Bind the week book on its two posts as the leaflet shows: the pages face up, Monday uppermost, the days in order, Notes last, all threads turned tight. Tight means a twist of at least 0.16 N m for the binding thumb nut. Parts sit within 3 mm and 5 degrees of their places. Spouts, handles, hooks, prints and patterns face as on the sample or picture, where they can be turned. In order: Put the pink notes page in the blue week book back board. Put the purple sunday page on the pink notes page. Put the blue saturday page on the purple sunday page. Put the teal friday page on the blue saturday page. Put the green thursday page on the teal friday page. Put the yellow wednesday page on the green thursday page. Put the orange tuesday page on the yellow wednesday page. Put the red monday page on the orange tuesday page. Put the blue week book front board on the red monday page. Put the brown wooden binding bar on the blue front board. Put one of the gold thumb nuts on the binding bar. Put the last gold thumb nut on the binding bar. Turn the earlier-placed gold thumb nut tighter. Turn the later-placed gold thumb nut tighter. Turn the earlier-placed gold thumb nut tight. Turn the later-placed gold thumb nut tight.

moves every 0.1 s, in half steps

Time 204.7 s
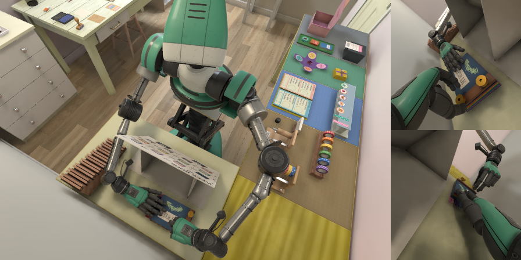C561 R458742287534593485582463457030t555604575i527643598m504654602r482645598l460622587e430699383 L495723255483598493585510448039t517483625i524430625m506430625r490460566l479461560e573659305

Rl501497503 L470504490t497493500
Ri500494506m500484514l500500499 L463504499t497490500
Rm499484514l500501498 L460504514t499487499
Ri500495505l500501499 L461502530t502487499
Rm499485514l500501499 L486504543t504490499
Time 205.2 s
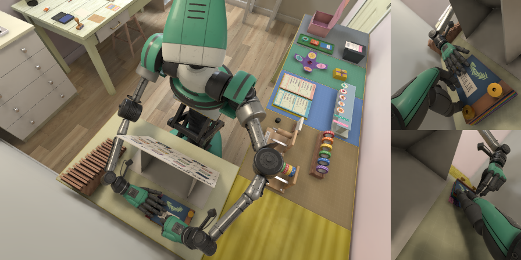C561 R458742287534593485582463457029t555604575i527643597m504654602r482645598l460622586e430699383 L486723259483598493585511448029t513473624i524430625m506430625r490460566l479461560e569660304

L515502544t503498500
Rr500489510 L537502523t501503500e549490513
Rm499484514 L544502496t501505500e530494509
Ri500495505 L534502473t500504500e509500502
L518504466e491504498
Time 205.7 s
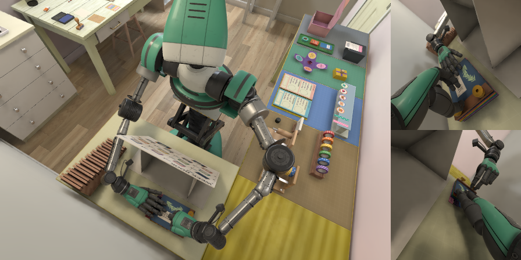C561 R458742287534593485582463457029t555604575i527643597m504653602r482645597l460623585e430699383 L495723261483598493585511448031t516475624i524430625m506430625r490460566l479461560e578659306

L504504467
Rm500484515 L496504466t497503501
L486504470t494503501
Ri501496505r501489511 L479504474t492503500
L470504483t491501500
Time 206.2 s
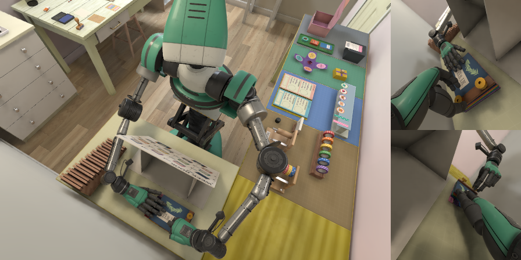C561 R458742287534593485582463456030t555604575i526643597m503654601r482645597l460623585e430699383 L494723255483598493585511448037t519481625i524430625m506430625r490460566l479461560e572660305

L464504495t491498499
L458504512t491493499
L457506529t495487498
R499534506 L478504547t502482499
Rm500483516r500489511 L510504553t508483499
